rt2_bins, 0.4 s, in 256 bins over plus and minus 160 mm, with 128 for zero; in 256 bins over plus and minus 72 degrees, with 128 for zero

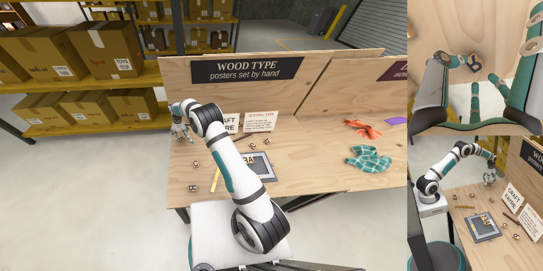R 679 275 61, 0 0 -100, -45 90 0, 58, tips 0 -37 147, 112 -36 129, 22 30 147, -22 30 147, -113 -37 129. Base. Camera 20 180 834, 64 -7 -77, -11 -99 0

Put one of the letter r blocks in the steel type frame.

0 128 129 120 128 128 128 150 128 125 128 128 128 128 129 130 128 127 130 128 128 128 128 128 128 128
